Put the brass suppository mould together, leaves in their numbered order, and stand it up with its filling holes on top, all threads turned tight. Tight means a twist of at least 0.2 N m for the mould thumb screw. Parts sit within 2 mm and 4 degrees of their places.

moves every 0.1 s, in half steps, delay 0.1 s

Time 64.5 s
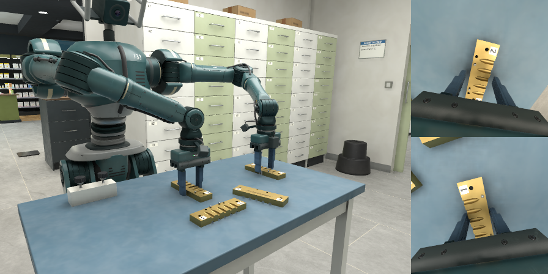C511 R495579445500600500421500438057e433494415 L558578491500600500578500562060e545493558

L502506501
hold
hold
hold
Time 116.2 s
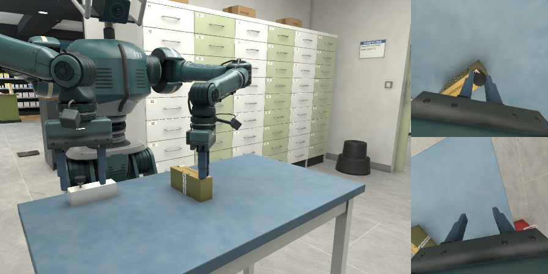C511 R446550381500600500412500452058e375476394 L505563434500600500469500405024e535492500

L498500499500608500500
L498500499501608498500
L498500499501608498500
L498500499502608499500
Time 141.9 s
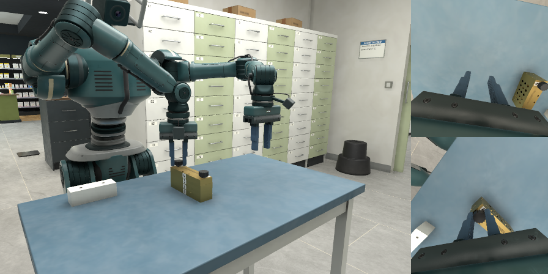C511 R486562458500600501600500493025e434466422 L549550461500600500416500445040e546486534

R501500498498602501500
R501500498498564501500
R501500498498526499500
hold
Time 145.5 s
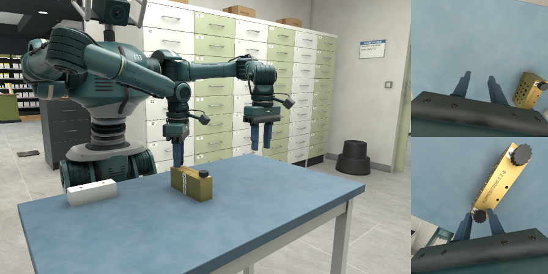C511 R486562457500600500496500400035e430483413 L549550461500600500416500445040e546486534

R500500500498510499500
R499500502500534500500
R499500502500552500500
R499500502500578500500
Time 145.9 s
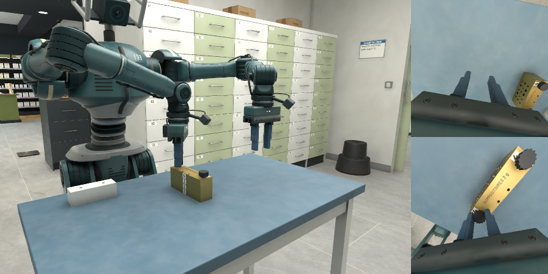C511 R486562457500600500490500401025e430482413 L549550461500600500416500445040e546486534

R499500502500596500500
R499500502498606499500
R499500502498608499500
R499500502498608499500
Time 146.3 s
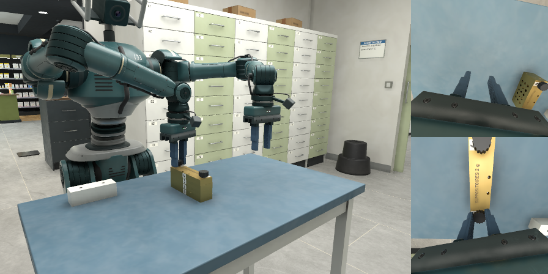C511 R486562457500600500425500434025e431481414 L549550461500600500416500445040e546486534

R499500502500610500500e506488508
R499500502500610500500
R501500502500608500500
R501500502498608499500
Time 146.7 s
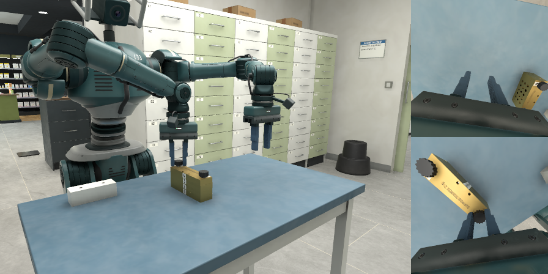C511 R486562457500600500400500507025e431479414 L549550461500600500416500445040e546486534

R501500502498608499500
R501500502498610499500
R501500502499610498500
R502500501499608498500e502482507
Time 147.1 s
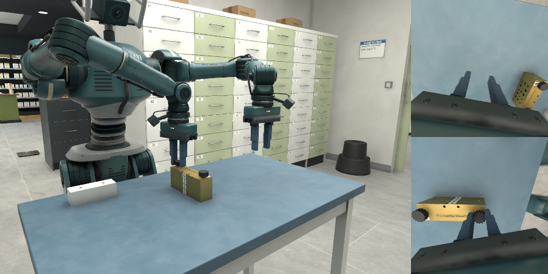C511 R486562457500600500427500568025e432477415 L548550461500600500416500445040e546486534

R502500501499610498500
R502500501499610498500
R502500501499608498500
R502500501498608499500
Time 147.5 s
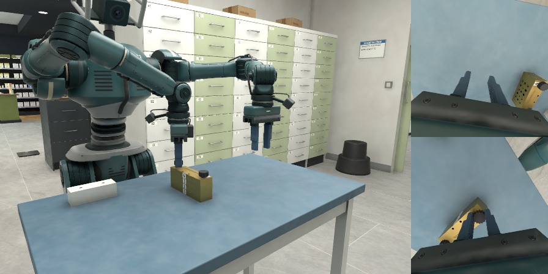C511 R486562457500600500497499600025e432475416 L548550461500600500416500445040e546486534

R502500499498608499500e507478514
R502500499498610499500
R502500499498612499500
R502500499496608499500
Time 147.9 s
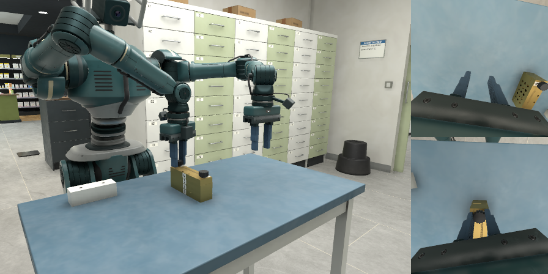C511 R486562458500600501569499573025e433471418 L548550461500600500416500445040e546486534

R501500498496608499500
R501500498498608499500
R501500498498610499500
R501500496498608499500
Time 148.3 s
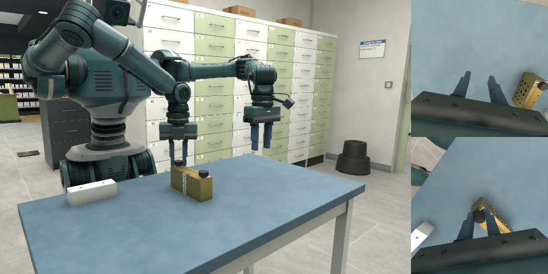C511 R486562458500600500600500493025e434466422 L549550461500600500416500445040e546486534

R501500496498602499500
R501500496498566499500
hold
hold
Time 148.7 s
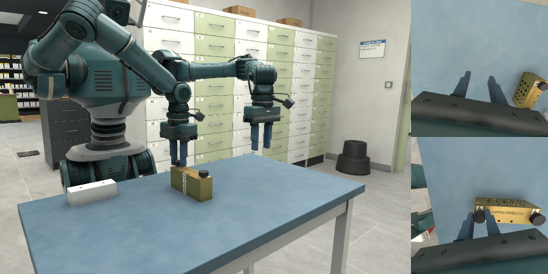C511 R486562458500600500579500439025e435463424 L549550461500600500416500445040e546486534

hold
R501500498500488500510
R501500498500472500500
R500500500500438500500
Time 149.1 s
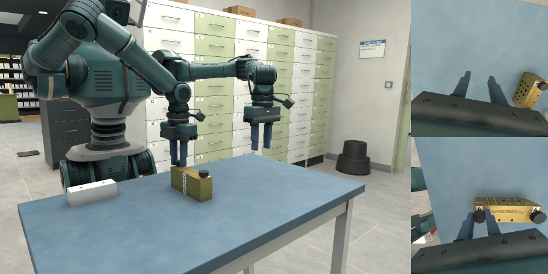C511 R486562458500600501582500443034e435464424 L549550461500600500416500445040e546486534

R500500500499408502500
R500500500499394502500
R500500500500390500500
R499500502500390500500
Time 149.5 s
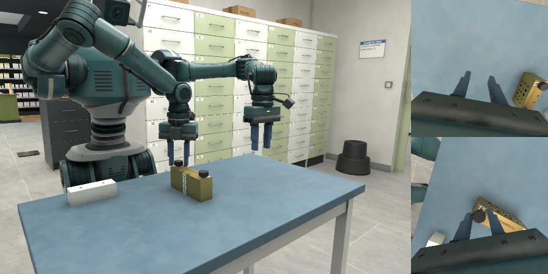C511 R486562457500600500600500505035e434468420 L549550461500600500416500445040e546486534

R499500502500392500500
R500500500502392501500e496514491
R500500500502390501500
R500500500500390500500
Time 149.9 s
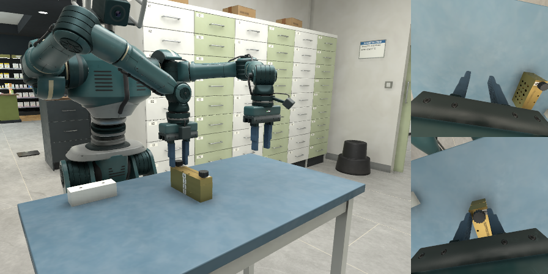C511 R486562457500600500567500575035e433471418 L549550461500600500416500445040e546486534

R500500500500390500500
R500500500500390500500
R500502500501390502500
R500500500501390502500
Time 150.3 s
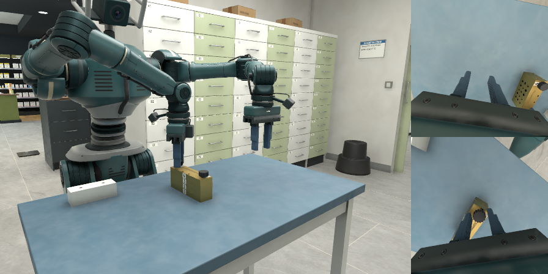C511 R486562457500600500503500600035e432474417 L549550461500600500416500445040e546486534

R500500500500392500500e497508495
R499500502500392500500
R499500502500390500500
R500500500502390501500
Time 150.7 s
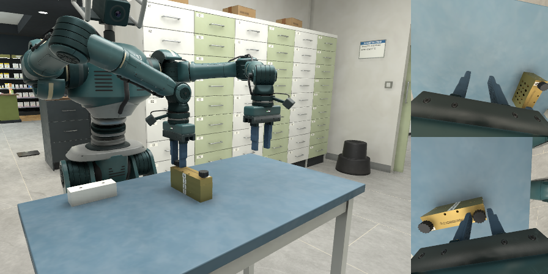C511 R486562458500600500424500565035e432478415 L549550461500600500416500445040e546486534

R500500500502390501500
R500500500500390500500e502506501
R500500500499390502500
R500500500501392502500
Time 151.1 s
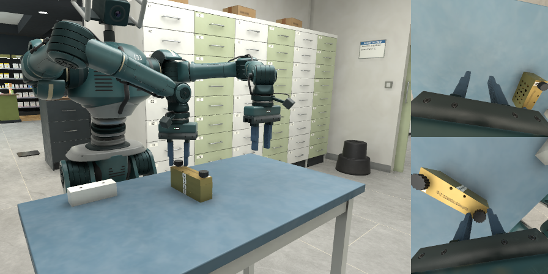C511 R486562458500600500400500491035e431480414 L549550461500600500416500445040e546486534

R500500500502390501500
R500500500500392500500
R500500500500392500500e500500500
R501500502500390500500
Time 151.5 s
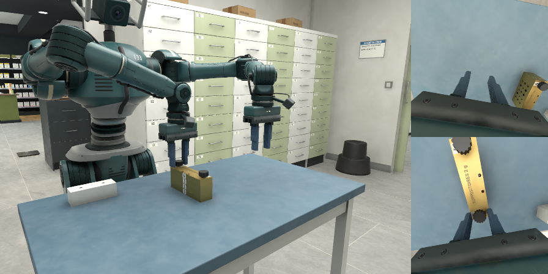C511 R486562458500600500436500423035e431481414 L548550461500600500416500445040e546486534

R500500500500394500500
R500500500499420502500
R500500500501450502480
R499500502502482501500
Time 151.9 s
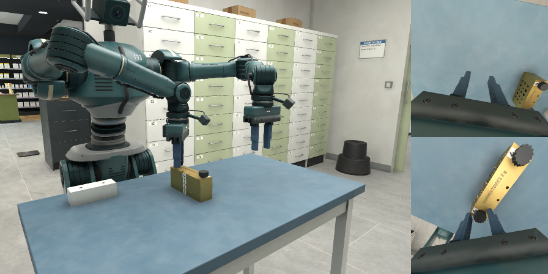C511 R486562458500600500497500400034e431483414 L549550461500600500416500445040e546486534

R500500500500508500500
R499500502500532500500
R499500502500554500500
R499500502498578499500
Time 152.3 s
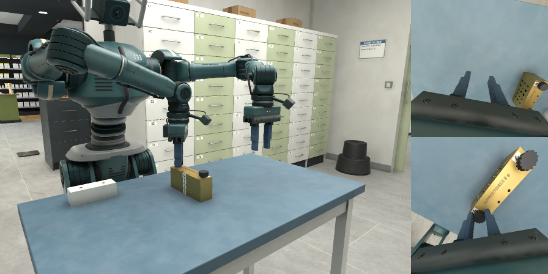C511 R486562457500600500487500401025e431482413 L549550461500600500416500445040e546486534

R499500502498598499500
R499500502498606499500
R499500502498610499500e503488505
R499500504498610499500
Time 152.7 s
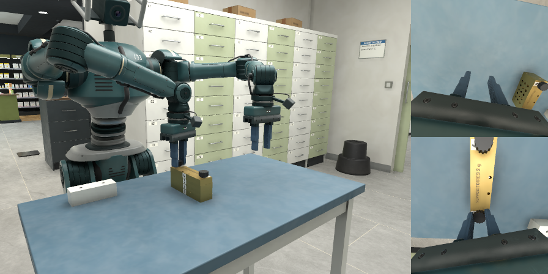C511 R486562457500600500427500432025e431481414 L549550461500600500416500445040e546486534

R499500504498610499500
R501500504498612499500
R501500504500610500500
R501500502501610498500e503488505
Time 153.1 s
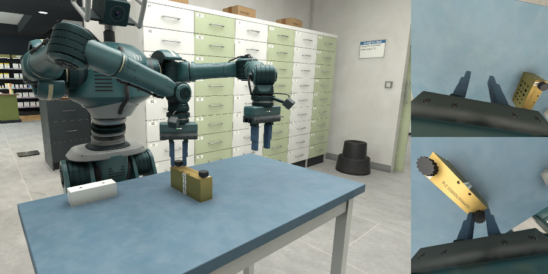C511 R486562457500600500400500504025e431480414 L548550460500600500416500445040e546486534

R501500502501610498500
R501500502499608498500
R501500502499612498500
R501500502499610498500
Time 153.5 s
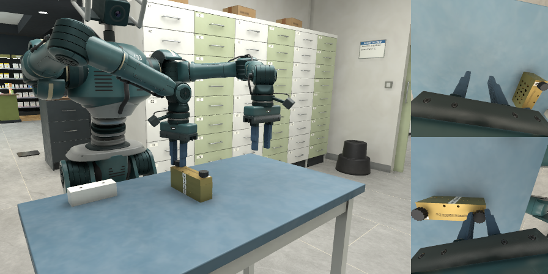C511 R486562457500600500432500573025e431477415 L549550461500600500416500445040e546486534

R501500502499610498500e506482510
R501500502499608498500
R502500501498612499500
R502500501498612499500
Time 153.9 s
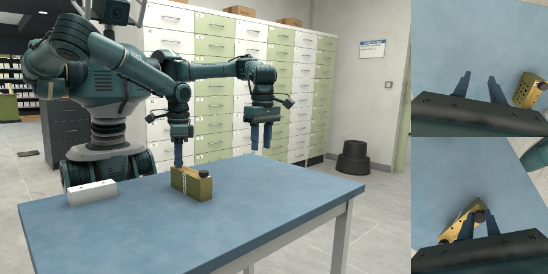C511 R486562457500600500494500600025e432475416 L548550461500600500416500445040e546486534

R502500501498610499500
R502500501498610499500
R502500501496610499500
R502500501496608499500e509476519
